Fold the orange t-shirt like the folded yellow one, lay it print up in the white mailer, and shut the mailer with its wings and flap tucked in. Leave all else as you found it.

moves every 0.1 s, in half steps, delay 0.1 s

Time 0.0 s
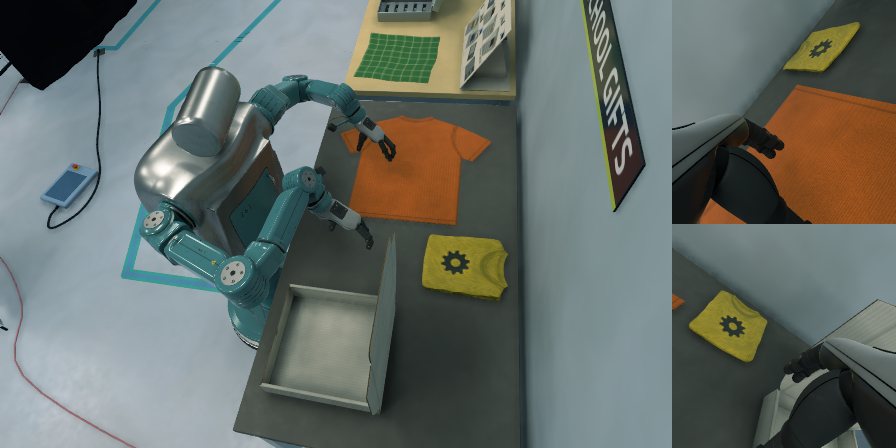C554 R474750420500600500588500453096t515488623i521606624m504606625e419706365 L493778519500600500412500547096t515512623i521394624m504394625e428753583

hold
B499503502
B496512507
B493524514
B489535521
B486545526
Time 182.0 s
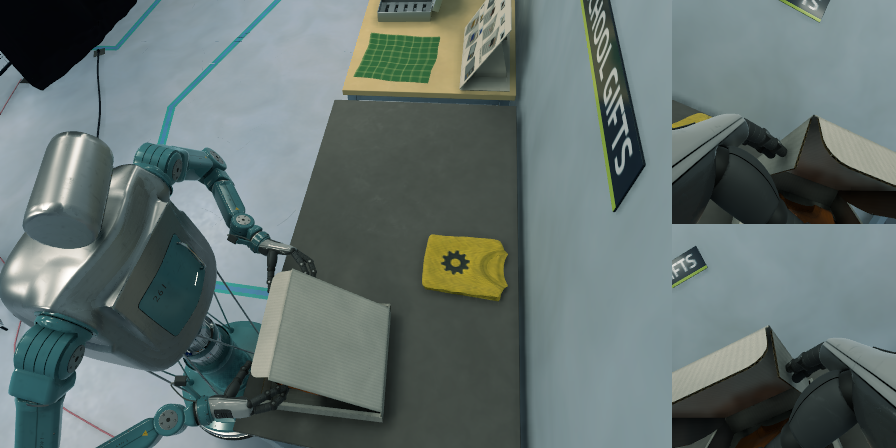C554 R419761331557531576582485444096t515488623i521609623m504606626e310741275 L432760392523532408403515481096t515512623i520405626m504393625e361748494

R487524505 L487524499i500505501
R487524505500498502500 L487526499500502502500
R487524505 L487524499
R491522504499498502500 L487524499i501504501
R493520504499498502500 L489520499500502502500
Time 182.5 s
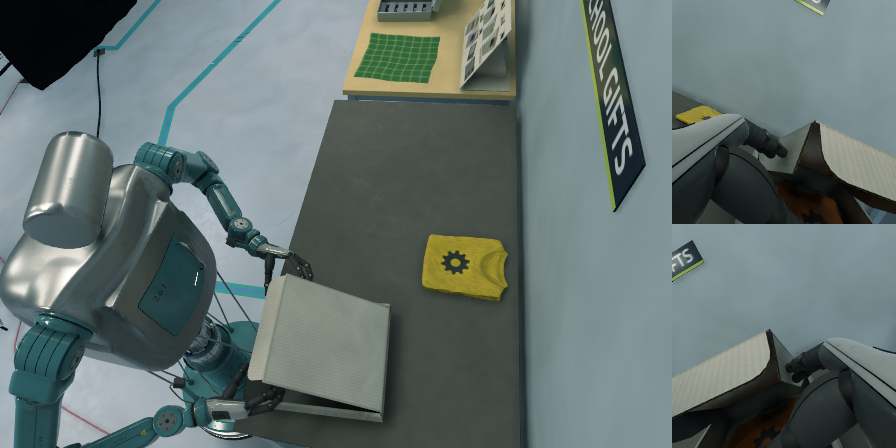C554 R416767331557532576582486444096t515488623i521608623m504606626e303744281 L428766392523532408403514481096t515512623i520406627m504393625e354750491

R493514504i502501499 L493516498i501503501e498500500
R495510505i502501499 L495512497
R499506504 Li500502500
Ri501500499 Li500501500
Li500501500
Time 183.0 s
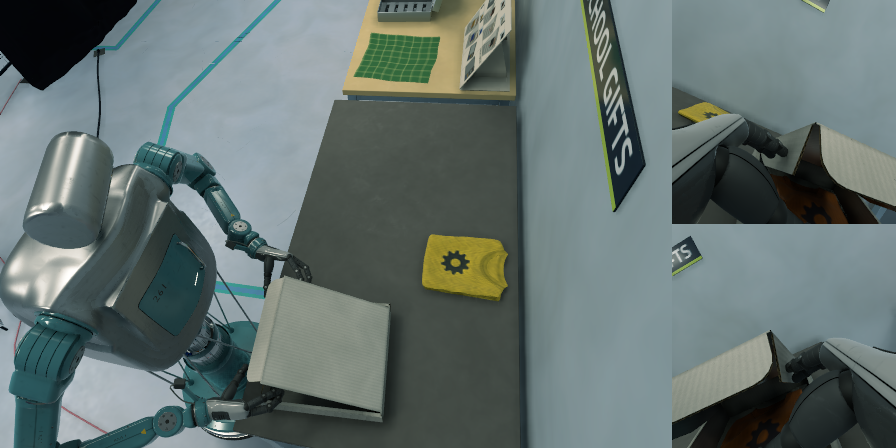C554 R415769331557532576582487444096t515488623i522608623m504606626e302745283 L427768393523532408403514481096t515512623i521405627m504393625e352750491

Li500501500
Li499500500
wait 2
R499506502i501500499 L498506499i500501500
R497512503500498502500 L496512499500500502500i501500500
R493516504 L493518498
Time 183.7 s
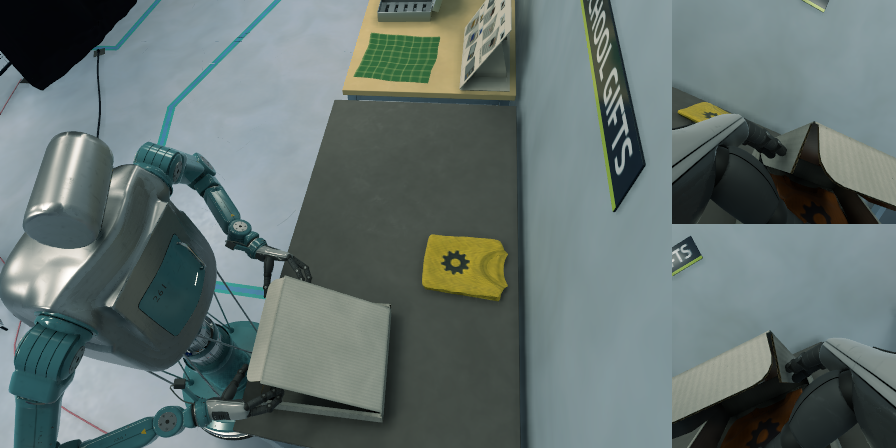C554 R415770331557532576582487444096t515488623i522608623m504606626e302745284 L427769393522532408403514481096t515512623i520403626m504393625e352750491

R493520504500498502500 L493520498501502504500i500501500
R493522504 L492522500
R493524504499498502500 L492524500
R493522504499498504500 L493524498500500502500
R493522504 L493522498501502504500
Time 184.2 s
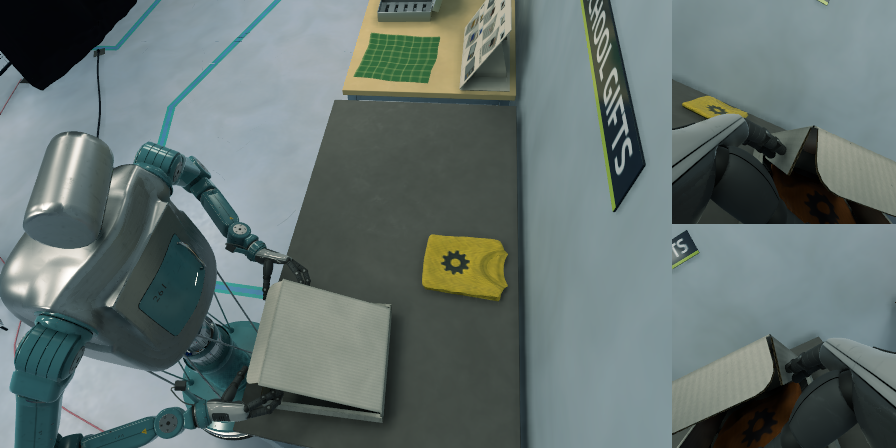C554 R413775332556533576582489444096t515488623i522608623m504606626e299747288 L425774393522533408403512481096t515512623i521402626m504393625e346752487

R495524503 L494522500i500503501
R495524505500498502500 L494524500
R495524505 L493524498500500502500
R495522503500498502500 L495524497501500504500i500504501
R497520503501498504500 L496522499
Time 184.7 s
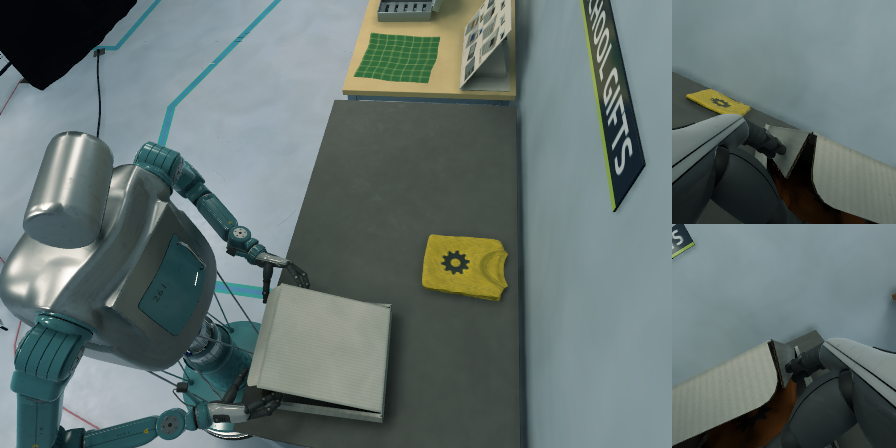C554 R411780332556533576582490444096t515488623i521608623m504606626e298749293 L424779393521534408402510481096t515512623i521402626m504393625e343753485

R497518503 L496520499500502502500
R497514503i500501499 L497516497i500503500
R499510504 L497510497500502502500
Ri501501499
Ri501501499 L500504498i500505501
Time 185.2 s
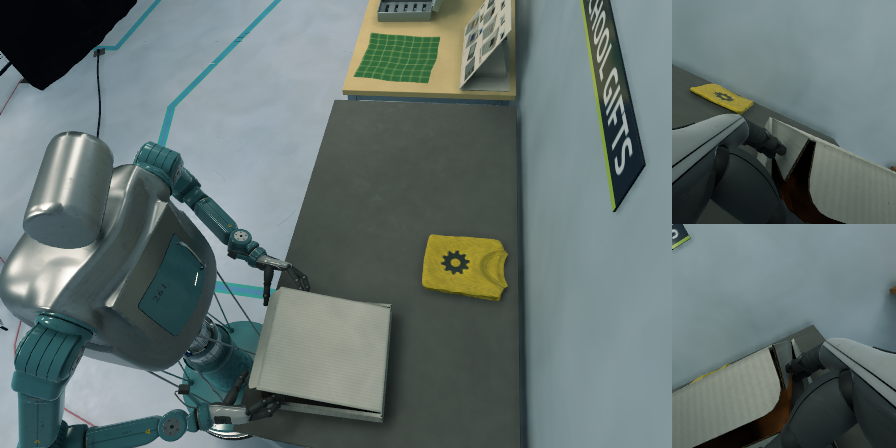C554 R411785332555534576582492444096t515488623i521608623m504606626e297750296 L423783393521534408402508481096t515512623i520402626m504393625e340754482

Li501506502
Ri502502499
Li500505501
Li500503500
Li500502500
hold
Li500504501
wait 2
Li500503501
hold
Ri502502499 Li500502500
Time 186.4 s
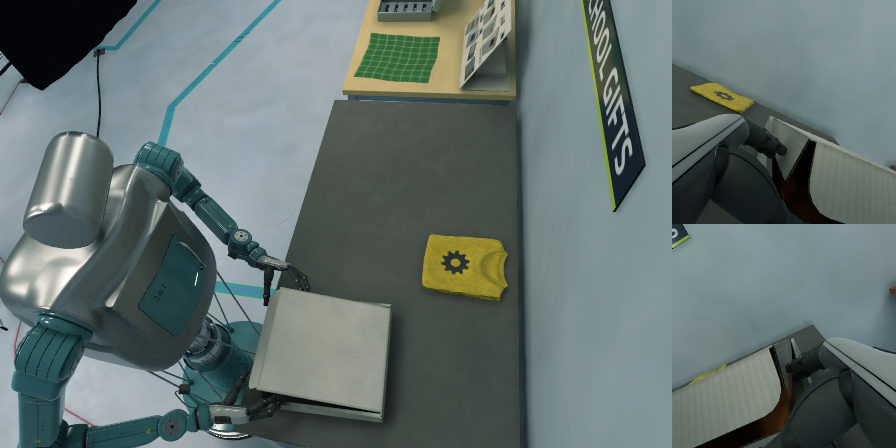C554 R411785332555534576582492444096t515488623i521608623m504606626e297750296 L423784393521534408402508481096t515512623i521403627m504393625e340754482

hold
Li500501500
Li500503501
hold
Li500503500
Li500502500
hold
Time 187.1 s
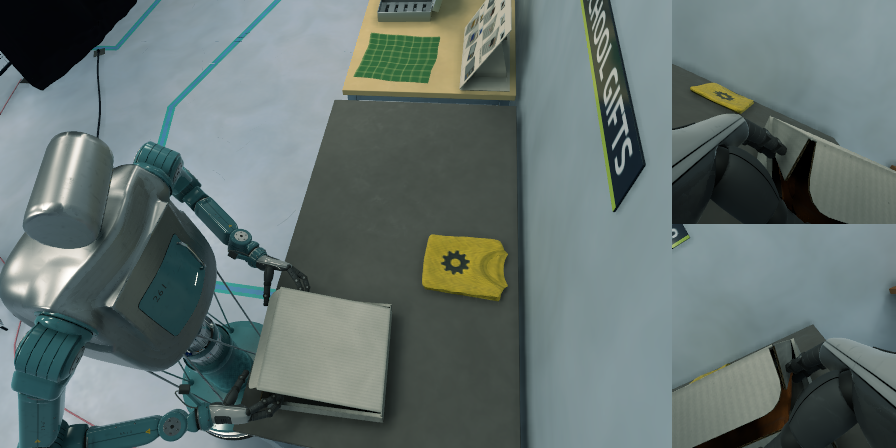C554 R411785332555534576582492444096t515488623i522608623m504606626e297750296 L423784393521534408402508481096t515512623i521402626m504393625e340754482

Li499505501
Ri501501499
Ri501501499
Ri501501499 Li500505501
hold
Li500505501
hold
Li500506501
Ri502501499
Ri502501499
Ri502501499 Li501506502
Ri502501499
Ri502501499 Li501504501
Li500503500
Li500501500
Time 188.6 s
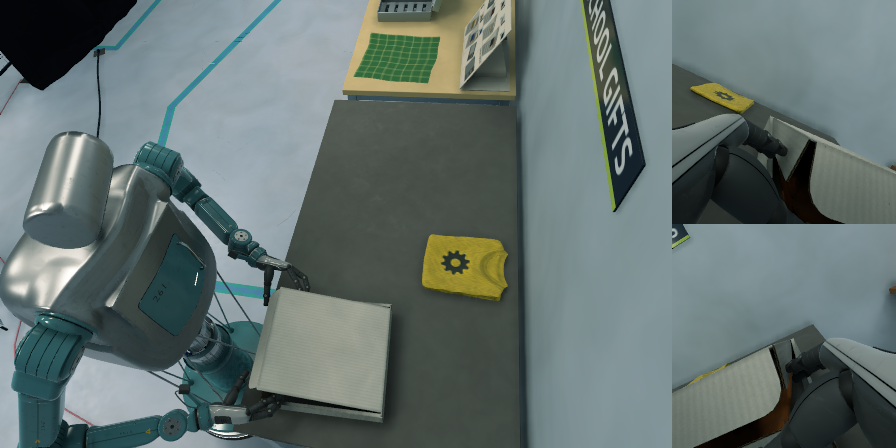C554 R411785332555534576582492444096t515488623i521608623m504606626e297750296 L423784393521534408402508481096t515512623i521404627m504393625e340754482

Ri501501499 Li500501500
Ri501501499 Li500501500
Ri501501499 Li500501500
Ri501501499
Ri501501499
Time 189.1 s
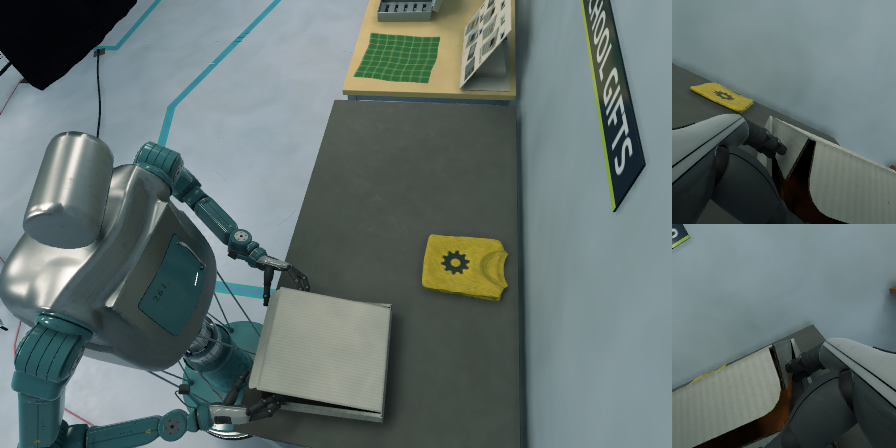C554 R411785332555534576582492444096t515488623i521608623m504606626e297750296 L423784393521534408402508481096t515512623i521402626m504393625e340754482

Ri501501499 Li500502500
Ri501501499
Ri501501499
Ri501501499 Li499503501
Ri501501499
Ri501501499 Li499504501
Ri501501499 Li500505501
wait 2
Ri502501499 Li500505501
Ri502501499
Ri502501499
Ri502501499 Li501505501
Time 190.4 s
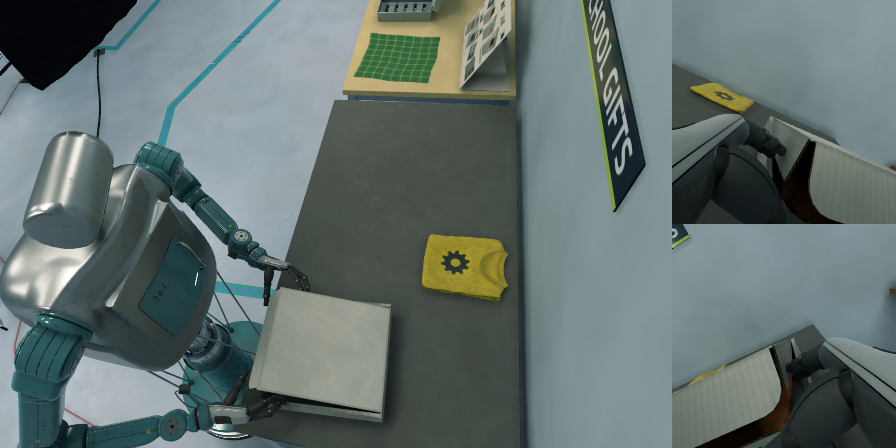C554 R411785332555534576582492444096t515488623i521608623m504606626e297750296 L423784393521534408402508481096t515512623i521403626m504393625e340754482

Ri502501499
Ri502501499
hold
Ri501501499
Ri501501499
Ri501501499
Ri501501499
hold
hold
hold
Li500504501
hold
hold
Li500503500
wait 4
Li499505501
Ri502501499
Ri502501499 Li500506501
R500500500i502501499 L498502500
R499500494 L500502506
R497500488 L501500512i500506501
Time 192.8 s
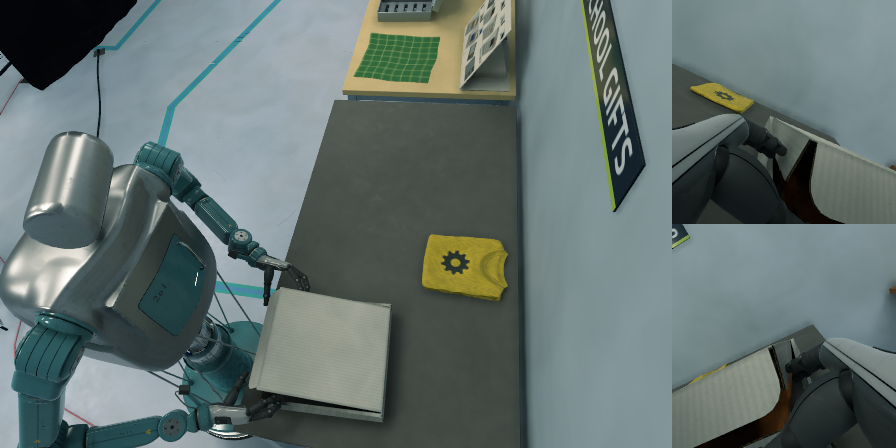C554 R411785331555534576583492444096t515488623i522608623m504606626e297750295 L423784394521534408402508481096t515512623i521404626m504393625e340753482

R495500481i501502499 L501500520
R494498477 L502500524i500504501
R494496475i500502499 L502496526i500496500
R494492475i499501500 L502492524i500488498
R494488477i499501500 L502488524i500487497
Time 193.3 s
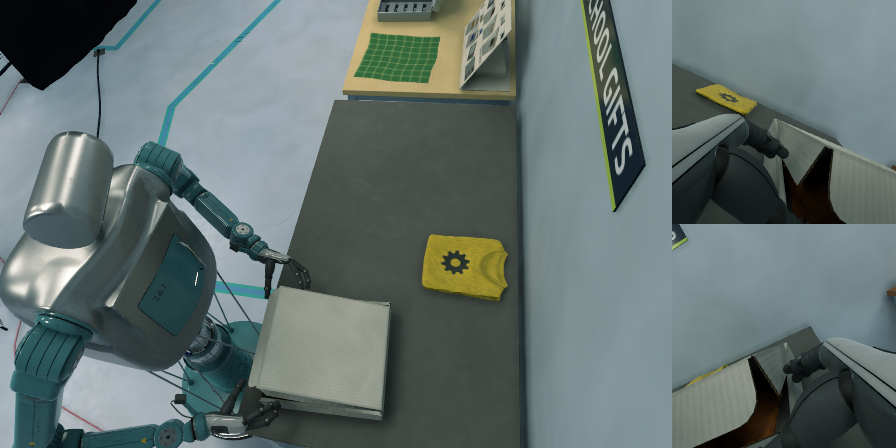C554 R409784325554534577583492445096t515488623i522605625m504606626e296748293 L423783400520535408402508482096t515512623i521403627m504393625e339751486

R497486480 L503486522
R498486484 L502486516
R499486488 L503486512i500498500
R498490492 L502488508
R499494496 L501492506
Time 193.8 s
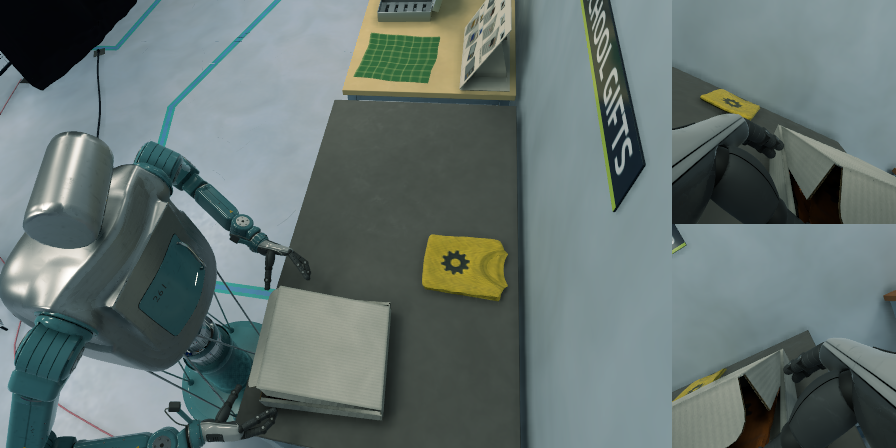C554 R408780322554534577583492445096t515488623i521605624m504606626e295745290 L424779404520535408402508482096t515512623i521394624m504393625e339748490

R500496498
hold
hold
hold
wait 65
R502490500496498501500t500510502i500495501m500495500 L505488505503504497500
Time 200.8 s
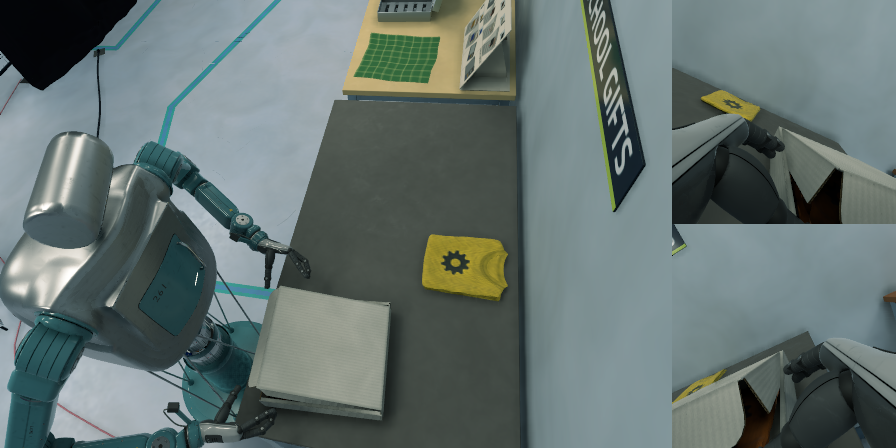C554 R408780321554534577583492445096t515488623i521605624m504606626e295744289 L424779404520534408402508482096t515512623i521396625m504393625e340747491

R502478500494496500500t500515502i500489501m500490500 L511474512509508496500e554470552
R502468501489494499500t500515501i500489500m500489500 L524464515515512494500e590452571
R501464506487492499500t500510500i500493499m500489500 L532458513517516492500e606440569
R501464506487492497500t500508499i500492499m500489499 L541460506518516491500
R501468506489492497500t500504500i500496500m500495500 L543468500518516491500
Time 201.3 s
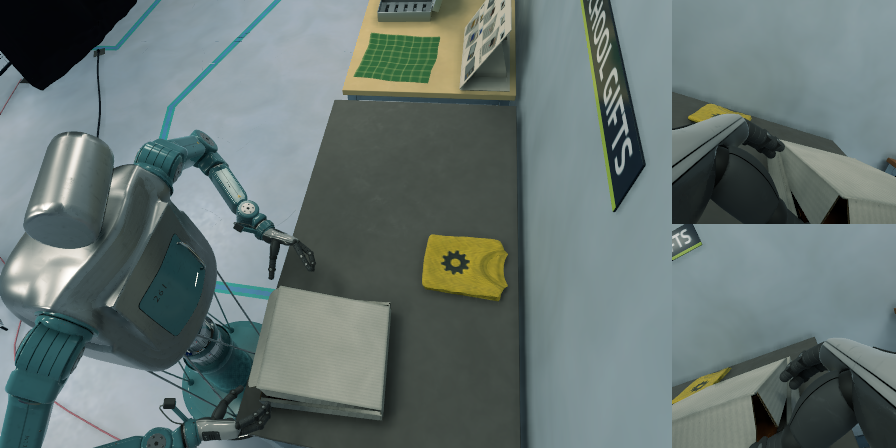C554 R409772322550541576586486451069t515506625i521590625m505590625e298737278 L431770407512545412401516494096t515512623i521396625m504393625e362735506

R504474507489492499500t500503500i500495500m500495500 L542478496520516491500
R504478509487492499500t500503500i500499500m500499500 L537486493520516491500
R505482511487494497500t500508500i500495500m500498500 L537490491520516491500
R504486516487494497500t500501500i500499500 L538490488520518491500
R504488517487492497500t500498500i500499500m500498500 L540492486518516491500
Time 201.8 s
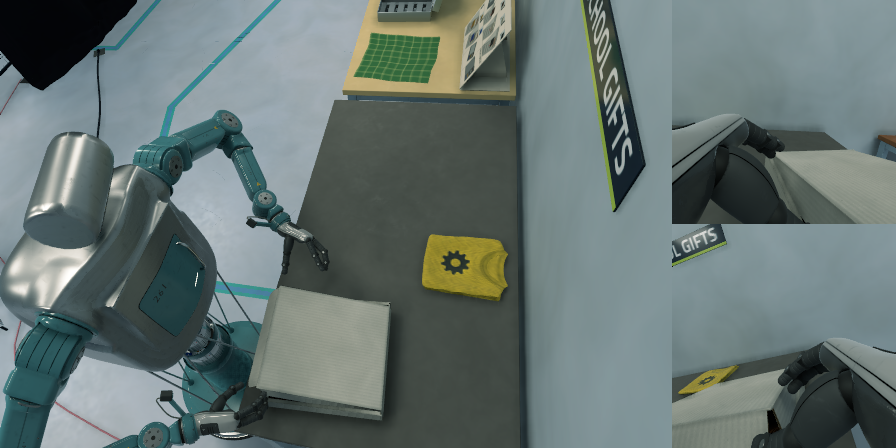C554 R409767324547548574588480457057t515513625i521584625m505586625e303731270 L440767406505559419403523511096t515512623i521396625m504393625e380726508

R505488519487492499500 L541492484518516491500
R505488521489492499500 L545492481518516491500
R506488523489492499500 L549492480518516489500
R506490523487492497500 L549492480518516489500
R506492523487492497500 L549494480520516491500
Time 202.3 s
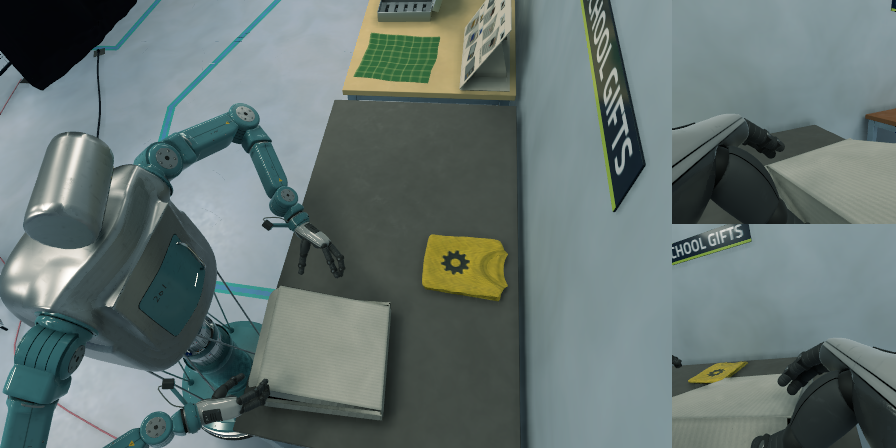C554 R411764331542556571591473468060t515510625i521584625m505584625e313725262 L453766401499573431409528531096t515512623i521396625m504393625e400716503

R506494525487494499500 L548494478520516491500
R506496525487494499500 L550496477520516491500
R507496527487492497500 L552498477520516491500
R505498528485490498500 L551502475518516491500
R505498528485492499500 L553506474518516491500
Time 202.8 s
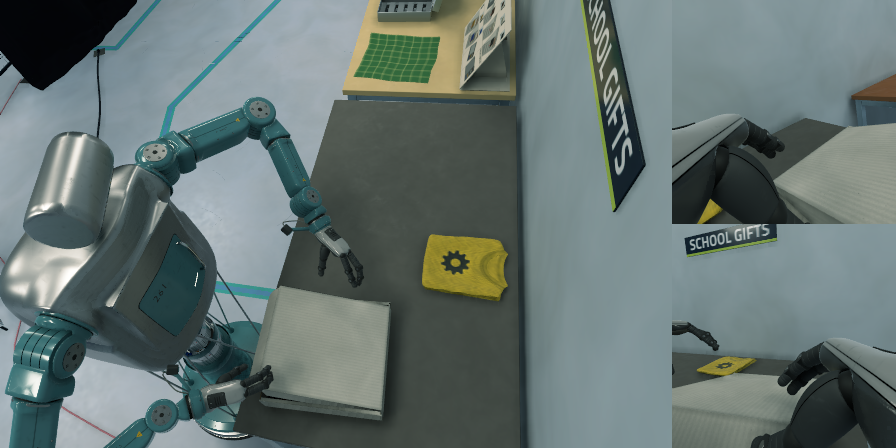C554 R412763337539564566592468478060t515510624i521584625m505584625e321726261 L466766395496584446418528550096t515512623i521396625m504393625e417704492

R505498530487492499500 L553510474518514491500
R503498530487492499500e532510502 L553514474518514491500
R503500530487492497500e532510502 L553518472517514492500
R504500532487492497500 L553518472517514492500
R504498532487492499500 L551522473518514491500
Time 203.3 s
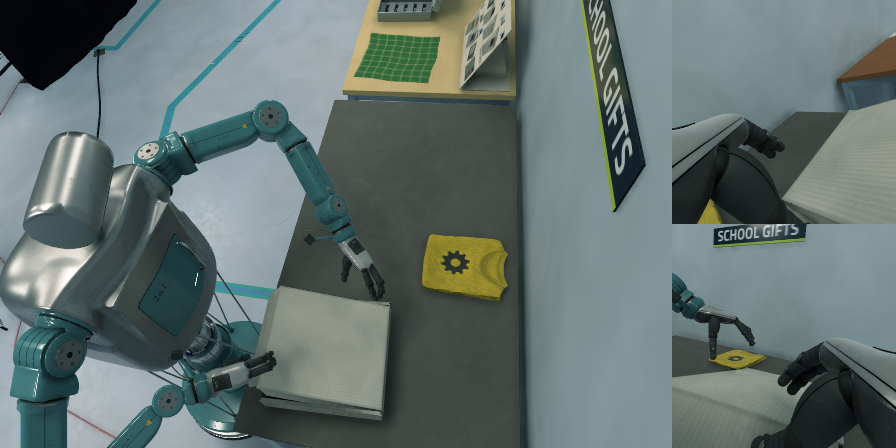C554 R413764345536571561593464487060t515510624i521584625m505584625e328728261 L479770389496591459427525563096t515512623i521396625m504393625e428694476

R502498533487492499500 L549522473520514491500
R502500533485490498500 L543524475520514489500
R503500528485490498500 L534522479518516489500e511502429
R502500526485492498500 L523526484518516491500e506508441
R502502533485492498500 L516536488517512492500e504522452
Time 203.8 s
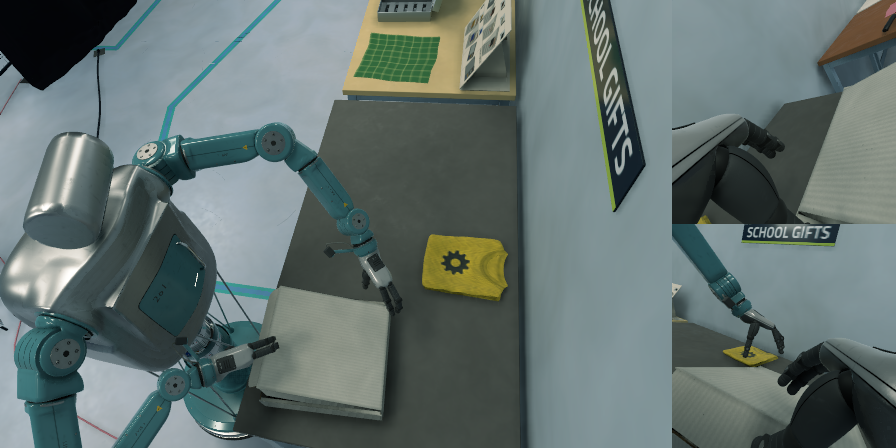C554 R414764352532578554592462499060t515510624i521584625m505584625e337733264 L490776383499597475439519577096t515512623i521396625m504393625e435690453

R503504538483490498500 L512548489513510493500e501538461
R505508538481488499500 L508556492513510493500e498550467
R504510534481488497500 L504558493513510495500e495552470
R504510526485492498500 L497552497507506496500e494548485
R505508519491494498500 L491544498e495542497
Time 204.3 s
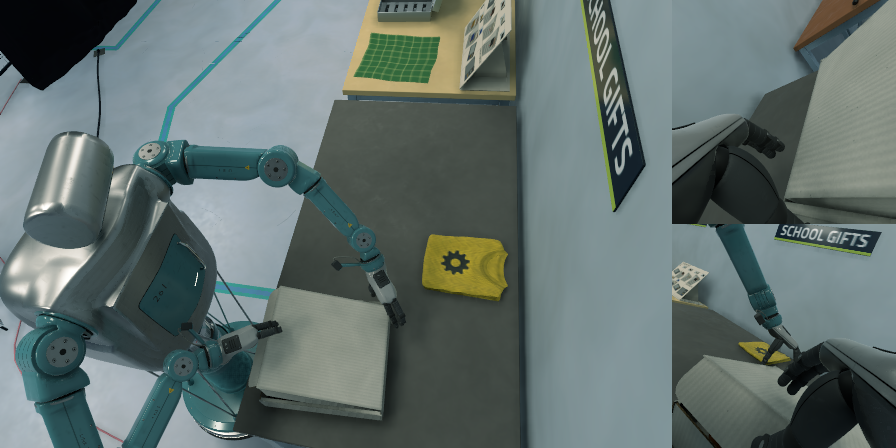C554 R415766361530585544591461515060t515510624i521584625m505584625e347738269 L493789381503599487448512585096t515512623i521396625m504393625e435700442

R503506514496496499500 L490532502e496528507
R502506508496498501500 L488522503e497516511
Le498506509
hold
Li501498499
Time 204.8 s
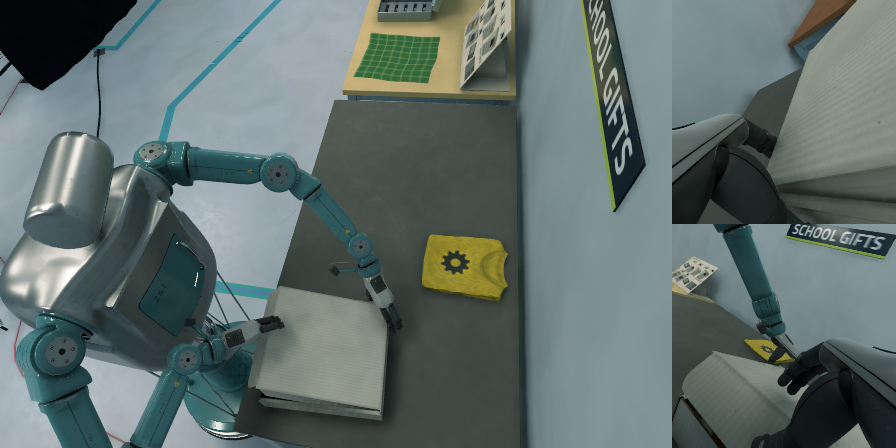C554 R415767364529587541590461518060t515510624i521584625m505584625e350740272 L491795382503599487448513585096t515512623i520396625m504393625e434706443

hold
hold
Li501497499
Li501496499
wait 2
L500500500i500501500
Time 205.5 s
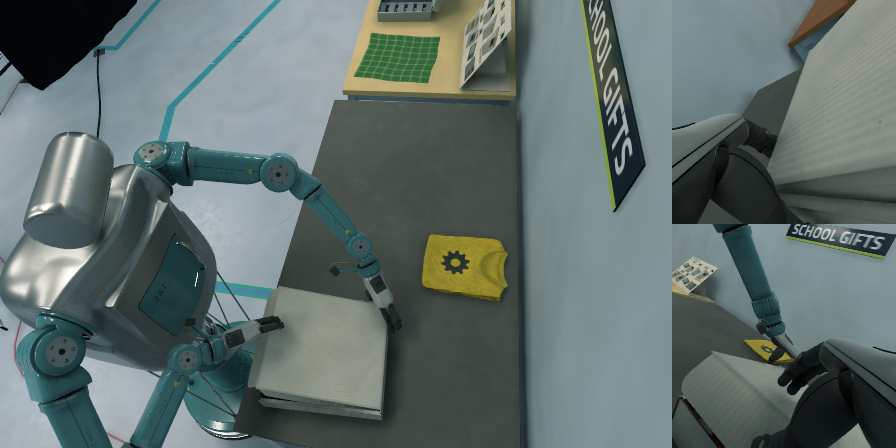C554 R415767364529587541590461518060t515510625i521584625m505584625e350740272 L490796382503599487448512585096t515512623i522393624m504393625e434706443

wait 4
R501502498
R503504497
R505508497
R506510499
R508510498
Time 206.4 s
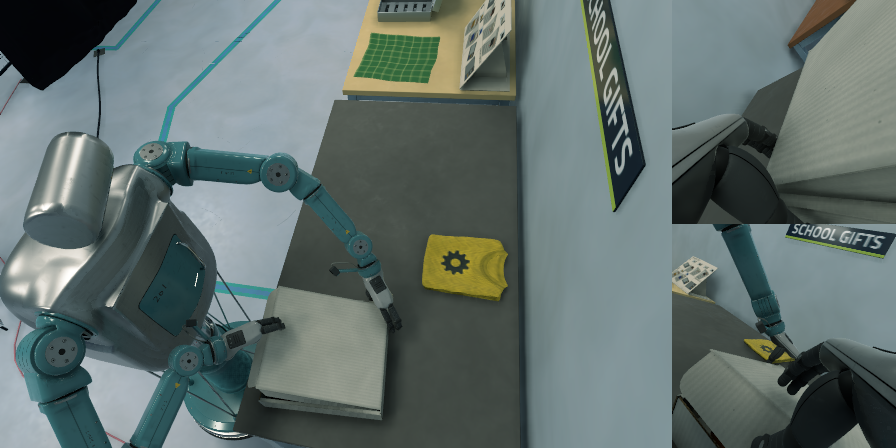C554 R416769363529587541590461518060t515510624i521584625m505584625e350740272 L490796382503599487448512585096t515512623i522394624m504393625e434706443

R508510498
R510510498
R510510498
R512508499500498498500
R512510499
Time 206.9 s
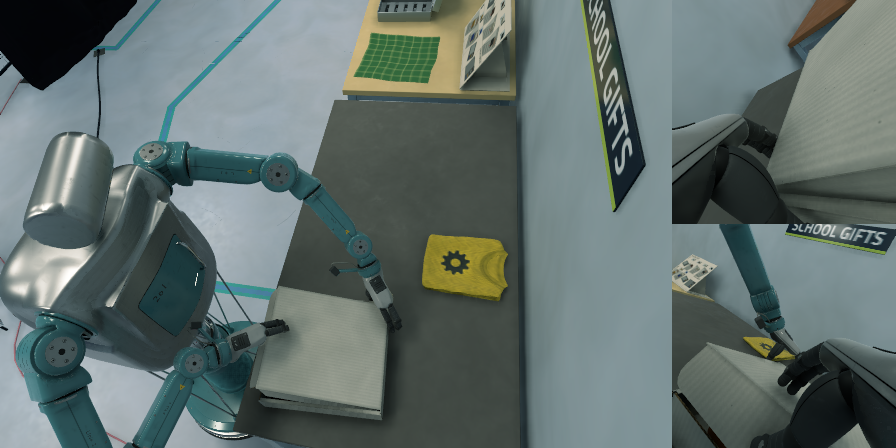C554 R418771363529587541590461518060t516509625i521584625m505584625e350740272 L490795382503599487448512585096t515512623i522394624m504393625e434706443

R512510497500500500500t499500500
R510508498
R512508497
R512508499t498501500
R512508499t498502500
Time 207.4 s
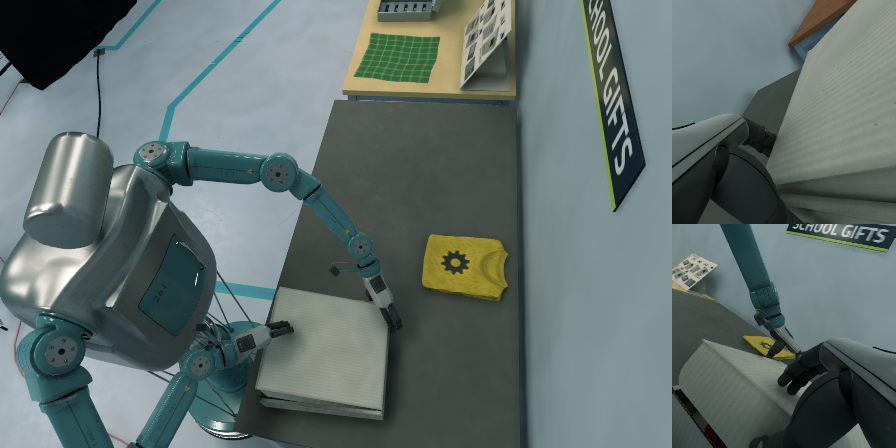C554 R421773362529587541590461519062t516508624i521584625m505584625e351740272 L490795382503599487448512585096t515512623i521394624m504393625e434706443

R510506498
R508504498t499504500i500498500m500499500
R508504498t499508500i500495500m500498500
Ri500496500 Li500502500
Li501503501
